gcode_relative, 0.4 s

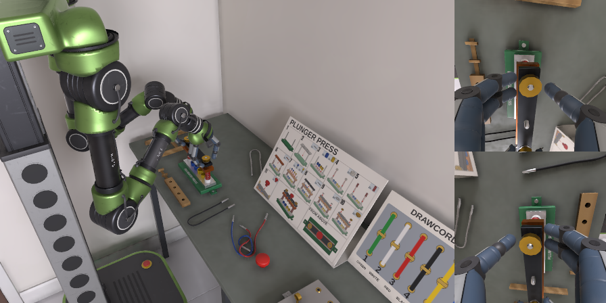R 404 -96 915, 13 1 -99, -99 -4 -13, 38, tips 0 -28 146, 12 27 146, -12 26 147. L 404 63 916, 14 0 -99, 99 -3 14, 37, tips 0 28 146, 12 -26 147, -12 -26 146. Base. Camera -43 -1072 1679, 39 72 -57, 87 -50 -4

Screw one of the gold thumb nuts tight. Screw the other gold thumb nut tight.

T1 G91 G1 X1.4 Y4.0 Z6.8 A2.9 B7.3 C5.4 S29.1
T1 M100 (thumb) 0.0 4.1 -0.9
T1 M100 (index) 0.0 -3.0 -0.2
T1 M100 (middle) 0.0 -2.5 -1.2
T2 G91 G1 X1.0 Y4.1 Z6.3 A-4.1 B7.0 C30.5 S33.4
T2 M100 (thumb) 0.0 -3.1 -0.5
T2 M100 (index) 0.0 1.2 0.1
T2 M100 (middle) 0.0 1.1 1.1
